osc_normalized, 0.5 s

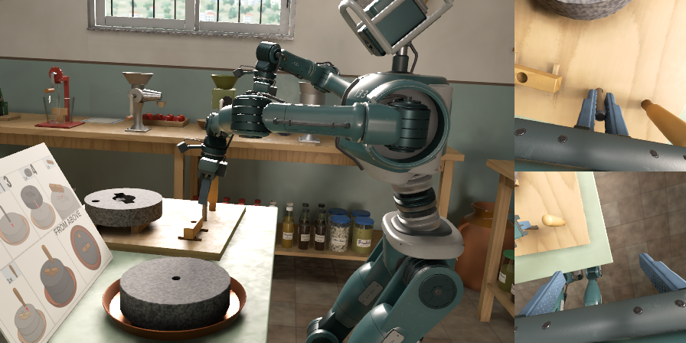R 393 -278 278, 14 0 -99, 1 -100 0, 110. L 509 -57 83, 18 1 -98, 1 -100 0, 13. Base. Camera 266 1255 473, 7 -97 -22, -100 -9 5

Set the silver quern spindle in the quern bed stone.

[0.000, 0.000, 0.000, 0.000, 0.000, 0.000, -1.00, 0.000, 0.026, 0.248, 0.000, 0.000, 0.000, 1.00, 0.000, 0.000, 0.000]
